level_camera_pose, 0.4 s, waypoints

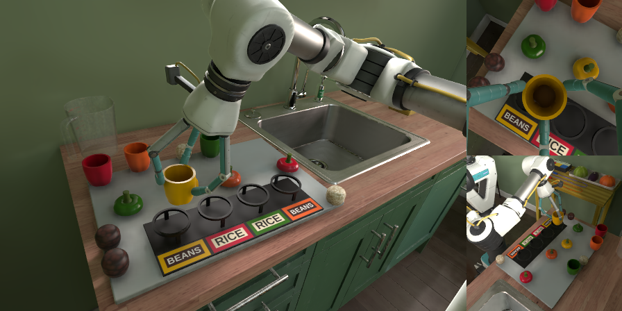R -77 311 412, -35 91 20, 82 20 53, 58, tips 0 -35 199, 31 18 199, -31 18 199. Camera 444, 3 53 85, 100 -6 0
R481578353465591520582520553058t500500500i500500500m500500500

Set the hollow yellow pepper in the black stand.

R477584347464591519580520556044t500506499i491494498m509495498
